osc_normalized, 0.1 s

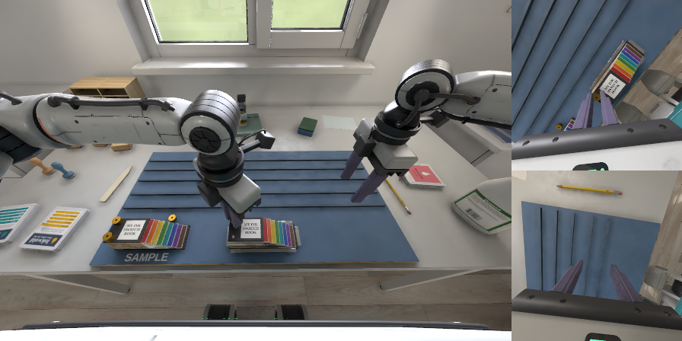R 418 -256 87, 0 0 -100, -100 -1 0, 66. L 330 52 79, 0 0 -100, -72 -69 0, 17. Base. Head 0 49. Camera 148 0 457, 66 0 -75, 0 -100 0

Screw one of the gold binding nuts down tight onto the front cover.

[0.000, 0.000, 0.000, 0.000, 0.000, 0.000, -0.04, 0.000, 0.000, 0.000, -0.002, -0.003, -0.330, 0.81, 0.000, 0.000, 0.000, 0.000, 0.000]
